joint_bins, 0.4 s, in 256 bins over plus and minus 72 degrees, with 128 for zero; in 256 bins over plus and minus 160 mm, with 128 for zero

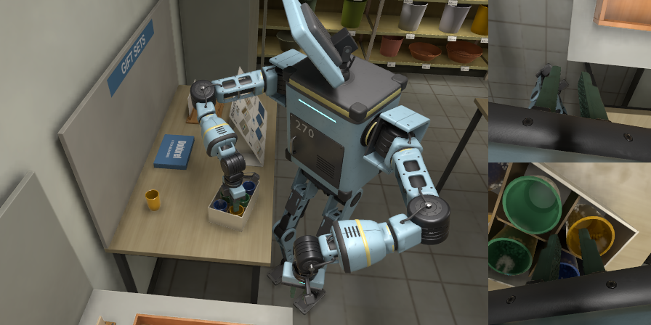R joints 96 28 -112 107 -101 65 -84, 390 -94 80, 2 6 -100, 24 97 6, 24. L joints 107 52 -113 89 95 -73 -105, 494 346 157, 0 0 -100, 63 -78 0, 24. Torso joints 511. Base. Camera 972 650 1162, -48 -57 -67, -78 63 2

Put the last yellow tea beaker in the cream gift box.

135 131 129 131 134 131 130 56 128 128 128 128 128 128 128 55 128 128 128 128
